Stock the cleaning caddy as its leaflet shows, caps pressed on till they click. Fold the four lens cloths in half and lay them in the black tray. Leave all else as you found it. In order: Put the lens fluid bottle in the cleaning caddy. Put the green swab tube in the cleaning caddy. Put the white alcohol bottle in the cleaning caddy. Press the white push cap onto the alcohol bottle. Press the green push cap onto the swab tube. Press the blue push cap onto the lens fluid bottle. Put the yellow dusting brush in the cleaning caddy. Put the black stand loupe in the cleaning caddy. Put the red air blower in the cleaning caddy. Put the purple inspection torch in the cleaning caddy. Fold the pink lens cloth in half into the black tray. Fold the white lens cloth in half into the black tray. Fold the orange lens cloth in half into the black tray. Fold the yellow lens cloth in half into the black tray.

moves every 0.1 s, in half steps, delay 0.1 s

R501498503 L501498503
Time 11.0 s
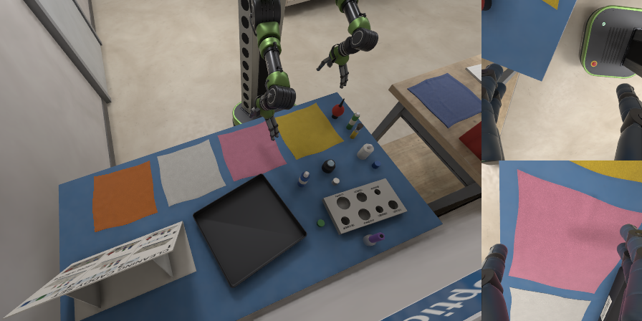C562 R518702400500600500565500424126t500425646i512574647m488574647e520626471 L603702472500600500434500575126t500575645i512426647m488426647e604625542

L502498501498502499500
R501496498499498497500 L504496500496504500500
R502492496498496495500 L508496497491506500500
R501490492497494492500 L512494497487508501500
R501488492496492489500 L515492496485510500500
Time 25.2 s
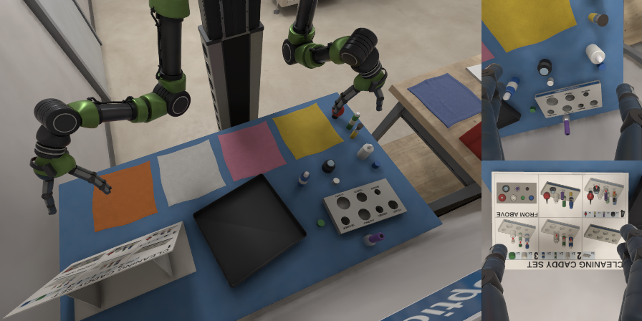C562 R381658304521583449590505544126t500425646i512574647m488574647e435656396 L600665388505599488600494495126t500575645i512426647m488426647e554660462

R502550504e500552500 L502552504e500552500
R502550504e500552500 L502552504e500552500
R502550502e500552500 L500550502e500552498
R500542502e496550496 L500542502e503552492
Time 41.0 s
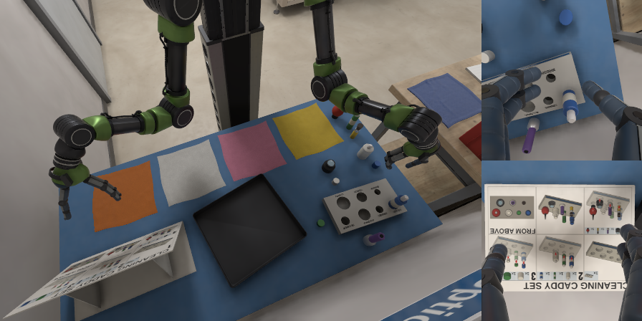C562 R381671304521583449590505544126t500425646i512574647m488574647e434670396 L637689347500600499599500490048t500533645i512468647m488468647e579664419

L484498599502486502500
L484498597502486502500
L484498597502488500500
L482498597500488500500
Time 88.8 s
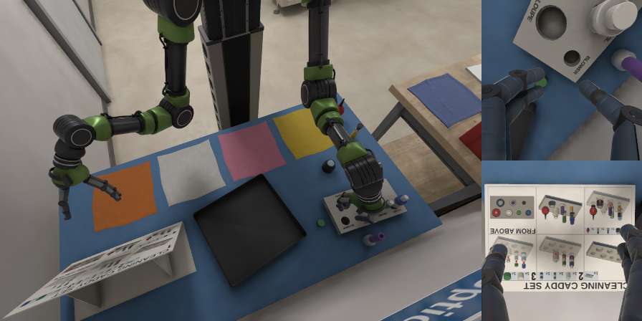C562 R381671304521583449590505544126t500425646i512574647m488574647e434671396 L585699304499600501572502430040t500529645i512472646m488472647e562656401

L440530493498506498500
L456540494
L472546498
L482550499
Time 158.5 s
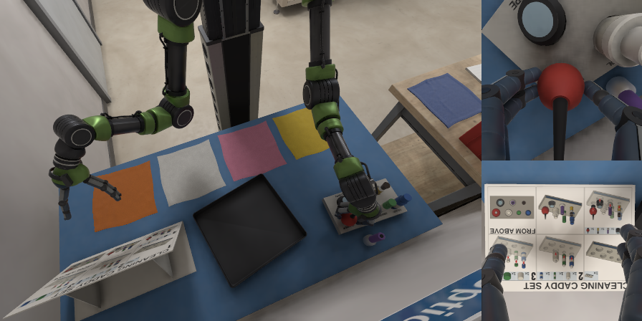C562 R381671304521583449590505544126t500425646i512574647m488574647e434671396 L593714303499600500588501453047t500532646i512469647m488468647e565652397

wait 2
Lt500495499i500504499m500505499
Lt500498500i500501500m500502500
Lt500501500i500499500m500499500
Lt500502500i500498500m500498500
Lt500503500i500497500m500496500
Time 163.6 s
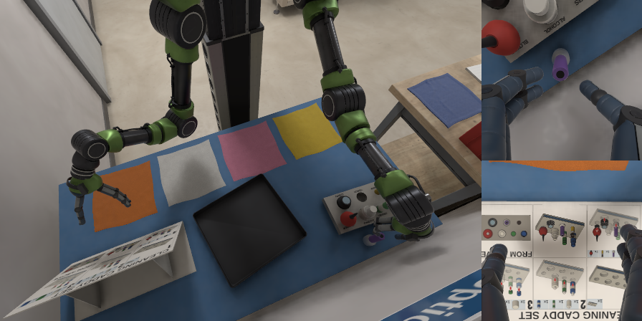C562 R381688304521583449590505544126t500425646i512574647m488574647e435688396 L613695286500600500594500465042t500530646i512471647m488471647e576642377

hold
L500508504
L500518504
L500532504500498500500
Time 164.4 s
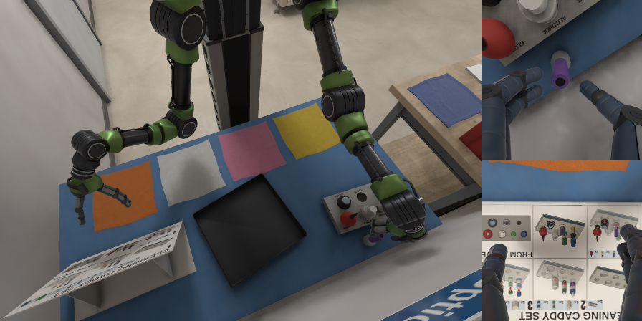C562 R381688304521583449590505544126t500425646i512574647m488574647e434688396 L613702286500600500594500466042t500530646i512471647m488471647e576641376

L500530504
L502518504
hold
hold
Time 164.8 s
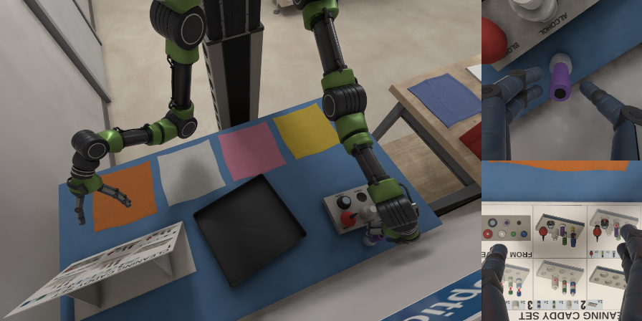C562 R381688304521583449590505544126t500425646i512574647m488574647e434688396 L613708286500600500594500465042t500530646i512471647m488471647e576640376

hold
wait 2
L500498506
hold
hold
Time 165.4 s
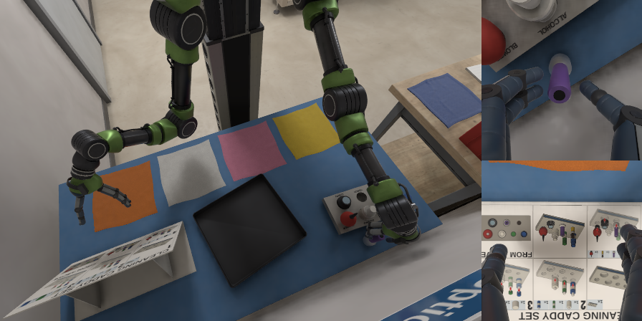C562 R381688304521583449590505544126t500425646i512574647m488574647e434688396 L613708286500600500594500466042t500530646i512471647m488471647e576640376

hold
Lt500495500i500505500m500505500
Li500506500m500506500
Lt500494500i500506500m500506500
Lt500494500i500506500m500506500
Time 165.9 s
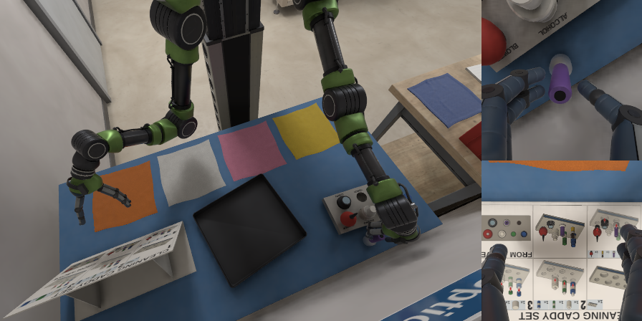C562 R381688304521583449590505544126t500425646i512574647m488574647e434688396 L613708286500600500594500465034t500526646i512475647m488475647e576640376

Lt500494500i500506500m500506500
Lt500494500i500506500m500506500
Lt500494500i500506500m500506500
Lt500494500i500506500m500506500
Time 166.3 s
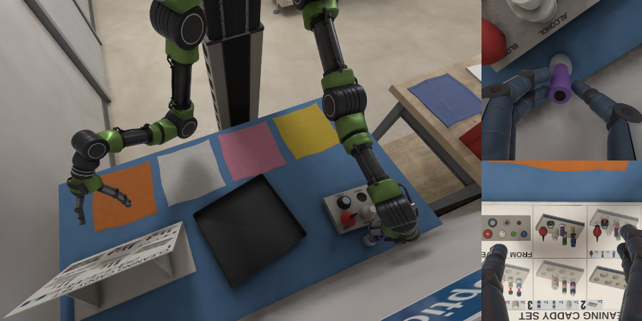C562 R381688304521583449590505544126t500425646i512574647m488574647e434688396 L613708286500600500594500465022t500520646i512481647m488481647e576640376

Lt500500499i500506499m500501499
Lt500497499i500503499m500504499
Lt500492497i500505498m500507497
Lt500488496i500506497m500509497
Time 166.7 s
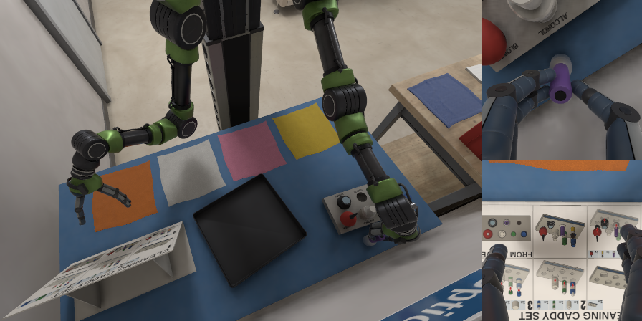C562 R381688304521583449590505544126t500425646i512574647m488574647e434688396 L613708286500600500594500465018t500519646i512485647m488483647e576640376

Lt500490497m500508498
hold
Lt500491497m500508497
Lm500509497
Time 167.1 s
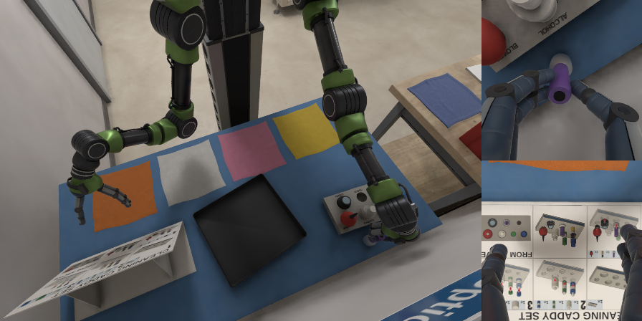C562 R381688304521583449590505544126t500425646i512574647m488574647e434688396 L613708286500600500594500465016t500517646i512485647m488483647e576640376

hold
Li500507498
Lt500490497
L500494506t500490496
L500488506
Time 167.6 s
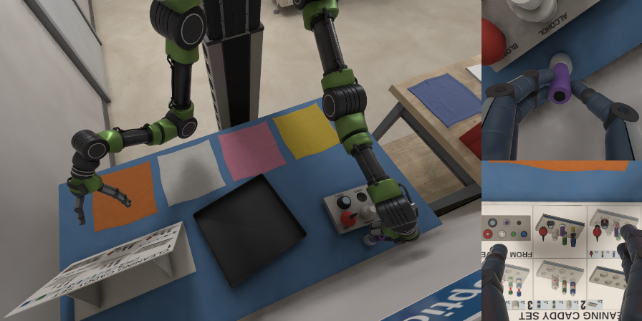C562 R381688304521583449590505544126t500425646i512574647m488574647e434688396 L613708286500600500594500465016t500517646i512485647m488483647e576640376

L500476506m500510496
L500462504t500490496i500508497
L502446504
L502430504t500489496m500512496
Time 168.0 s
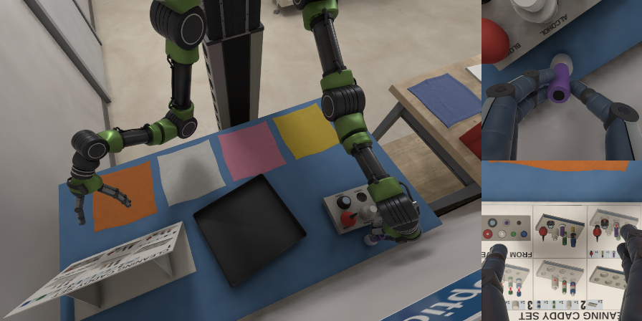C562 R381688304521583449590505544126t500425646i512574647m488574647e434688396 L613704286500600500594500465015t500516645i512486646m488482647e576642377

L500418506
L500408506i500503499m500514495
L499404508
L501402512
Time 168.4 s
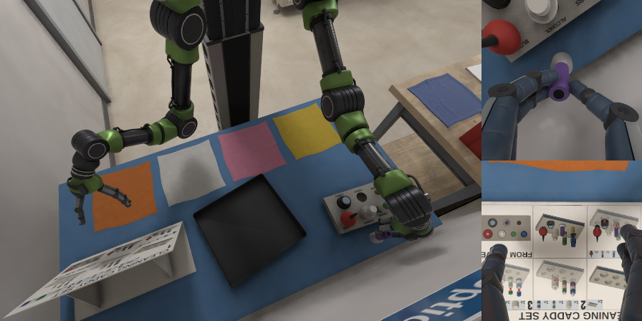C562 R381688304521583449590505544126t500425646i512574647m488574647e434688396 L613690287500600500594500465014t500516645i512488645m488481647e576642377

L502416528500496500500
L502440554500492500500
L503466581500490502500
L504484595500488502500
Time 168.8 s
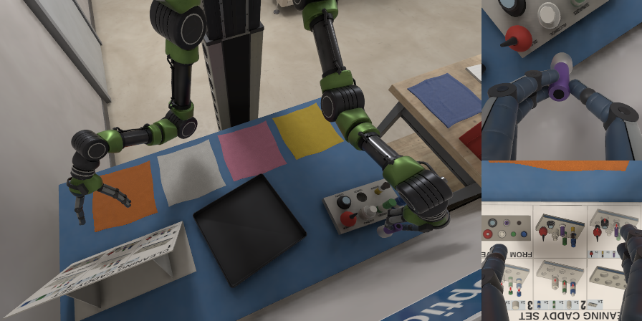C562 R381688304521583449590505544126t500425646i512574647m488574647e434688396 L613677292500600500595500468014t500516645i512488645m488481647e576647380

L504494601500486502500
L504498601500486502500
L504500601500486502500
L504500599500488500500
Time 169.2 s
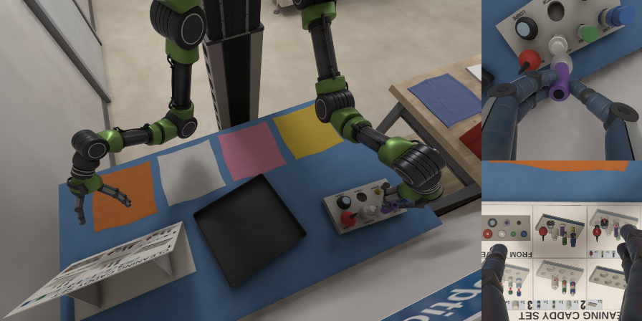C562 R381688305521583449590505544126t500425646i512574647m488574647e434688396 L614676309499600498597500475014t500516645i512488645m488481647e576660389

L504504593500488500500
L503510583500488500500
L503522564502490502500i500502500m500515495
L502536544
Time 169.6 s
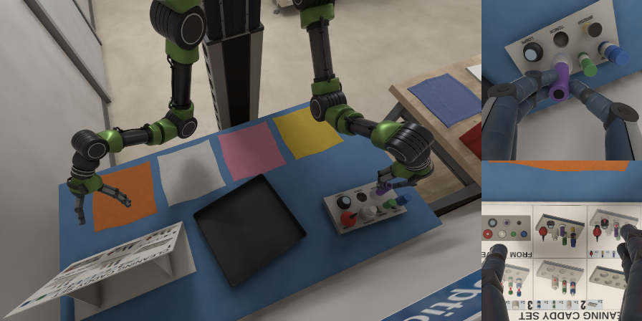C562 R381688305521583449590505544126t500425646i512574647m488574647e434688396 L614677324499600498598500482014t500516645i512488645m488481647e575669398

L502546524
L503552510
L502554504
L502554502
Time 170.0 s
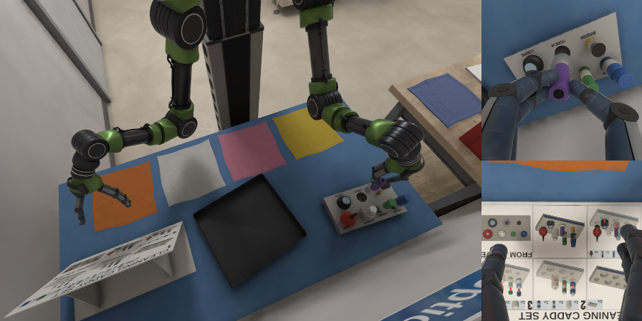C562 R381688304521583449590505544126t500425646i512574647m488574647e434688396 L614685327499600499599501484014t500516645i512488646m488481647e574672402

L502552502
L502550500
L502544500
L500536502
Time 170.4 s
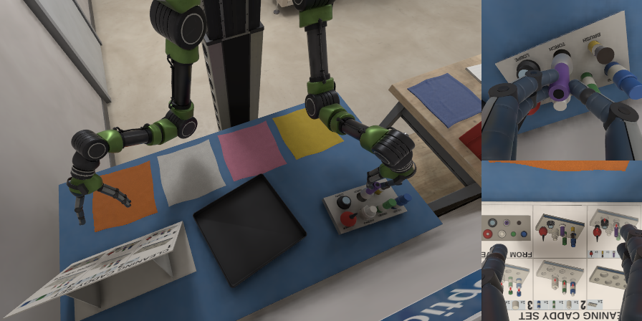C562 R381688304521583449590505544126t500425646i512574647m488574647e434688396 L614693327499600499599501484014t500516645i512488646m488481647e573674405

L500522502
L500510502
L502502502498500500500
hold
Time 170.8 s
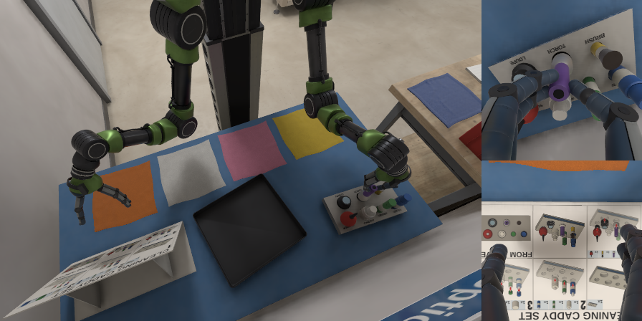C562 R381688304521583449590505544126t500425646i512574647m488574647e434688396 L614698327499600499599501484014t500516645i512488646m488481647e573675406

hold
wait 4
L500500500
hold
hold
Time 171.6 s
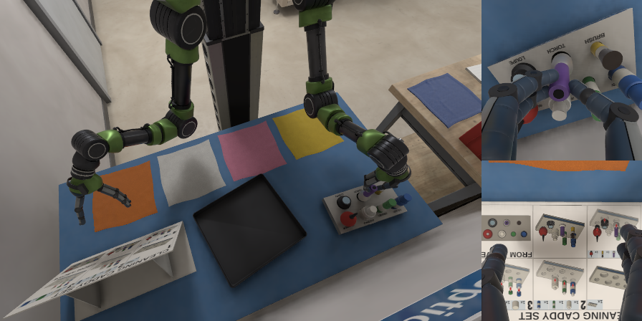C562 R381688304521583449590505544126t500425646i512574647m488574647e434688396 L614698327499600498599501484014t500516645i512488646m488481647e573675406

hold
L500498504
L500498506i500501500m500516494
L499498508
L500500506
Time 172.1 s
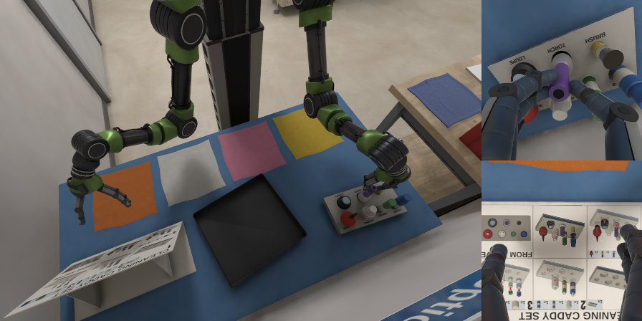C562 R381688304521583449590505544126t500425646i512574647m488574647e434688396 L614698327499600498599501484014t500516645i512488646m488481647e573676407

L500504506
L500508504
L502510502
L502512502
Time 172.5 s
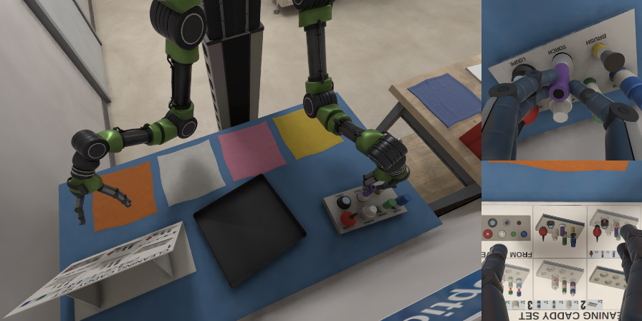C562 R381688304521583449590505544126t500425646i512574647m488574647e434688396 L614699328499600498599501484014t500516645i512488646m488481647e573676407

L502512502
L500512502
L500512502
L500512502
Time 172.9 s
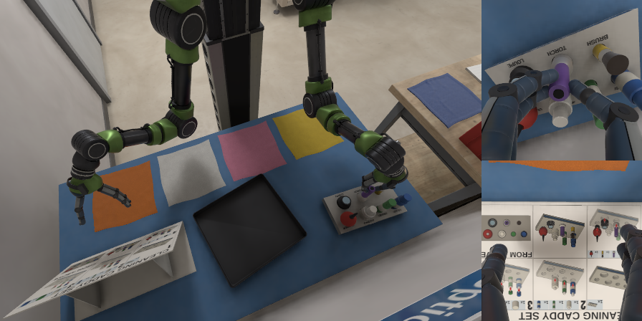C562 R381688304521583449590505544126t500425646i512574647m488574647e434688396 L614701327499600498599501484014t500516645i512488646m488481647e572677408

L502512504
L502510504
hold
hold
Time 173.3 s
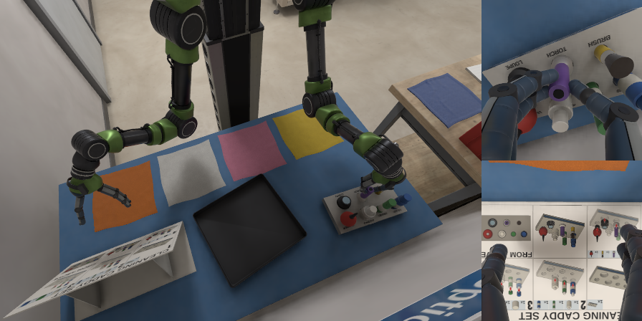C562 R381688304521583449590505544126t500425646i512574647m488574647e434688396 L614703328499600498599501484014t500516645i512488646m488481647e572677409

L500500502
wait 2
Lt500495498i500501500m500508497
Lt500501500i500501500m500501500
Lt500502500i500498500m500499500
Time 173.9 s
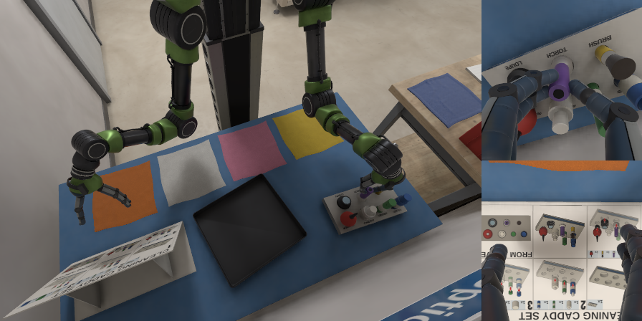C562 R381688304521583449590505544126t500425646i512574647m488574647e434688396 L614704327499600498599501484014t500516645i512488646m488481647e572677409

Lt500502500i500497500m500497500
Lt500503500i500495500m500496500
L502500502t500508500i500489500m500493499
Lt500510500i500487500m500493499
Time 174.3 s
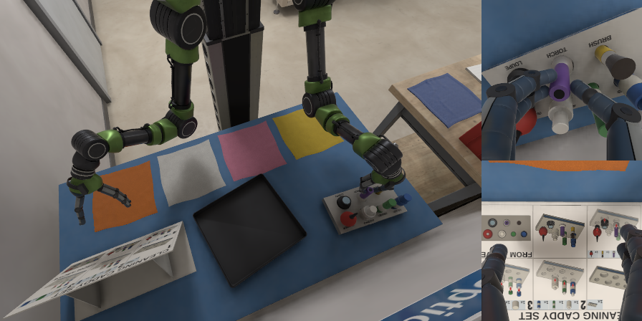C562 R381688304521583449590505544126t500425646i512574647m488574647e434688396 L614704328499600498599501484022t500520645i512485646m488478648e572677409

hold
Li500494500
Lm500499500
hold
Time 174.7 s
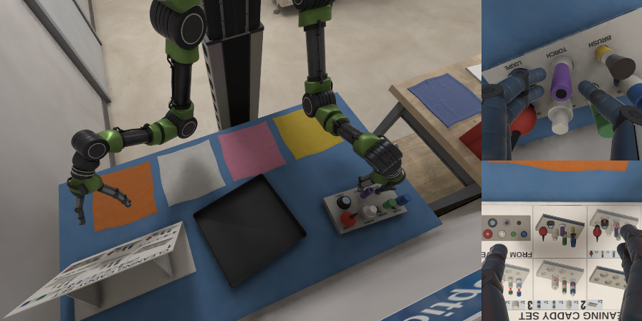C562 R381688304521583449590505544126t500425646i512574647m488574647e434688396 L614704327499600498599501484040t500529645i512473646m488472647e572677409

hold
R502494502 L500494502
R502482502e500484498 L502482502e500482498
R502462502e500466498 L502464502e500464498
R500444502e498450498 L502446504e500450498
R500434504e497444494 L500436504e500444496
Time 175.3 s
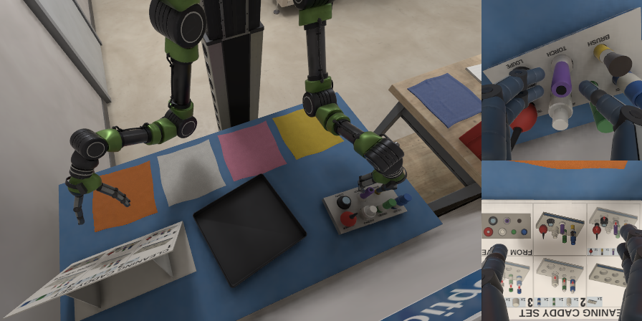C562 R381685304521583449590505544126t500425646i512574647m488574647e434684395 L614700327499600498599501484040t500529645i512472646m488472647e572672409

R500436504e496444496 L500436504e500444496
R502442502e498446498 L500442502e500444496
R502444502e500448498 L502446502e500446498
R502446502e500448500 L502450502e500446498
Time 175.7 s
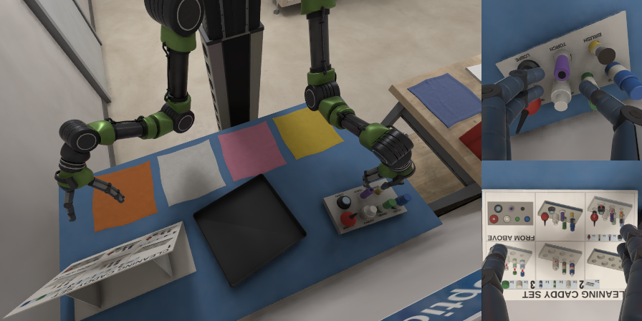C562 R381674304521583449590505544126t500425646i512574647m488574647e434674395 L614689328499600498599501484040t500529645i512472646m488472647e572663408

R502456504e504450504 L502458502e500448502
R502472504e506464504 L502474502e500462502
hold
R502496502
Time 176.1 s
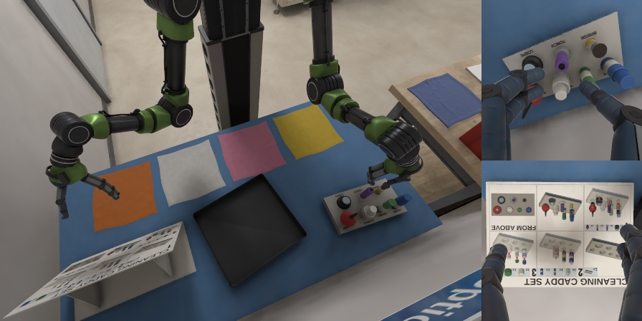C562 R381668305521583449590505544126t500425646i512574647m488574647e435667396 L614683327499600498599501484040t500529645i512472646m488472647e572656409

hold
hold
hold
hold
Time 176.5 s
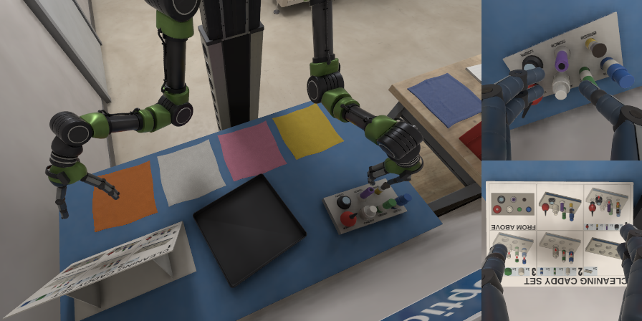C562 R381668304521583449590505544126t500425646i512574647m488574647e435667396 L614683327499600498599501484040t500529645i512472646m488472647e572656409

R504498504t500507500i500493500m500493500 L498498506500502500500t500508500i500492500m500493500
R507498507500498502500t500512500i500488500m500488500 L496498506m500492500
R517500509502494504500t500511500i500489500m500489500 L493498507500504500500i500493500
R527500514503492506500t500511499i500490499m500490499 L491500509500504500500m500497500
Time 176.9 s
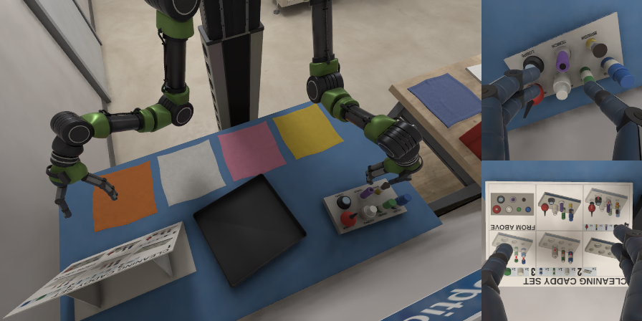C562 R382668305521584449589505545110t500436646i512563647m488563647e435668396 L613683328499600498599501483053t500536645i512466646m488465647e572657409

R539504519503488506500t500511500i500489500m500489500 L487500513500506500500
R548506524505486508500t500511500i500489500m500489500 L483500515500508500500
R558506527507482511500t500512500i500488500m500488500 L479498516500512500500
R568508532507478513500t500511500i500489500m500489500 L476500518500512500500
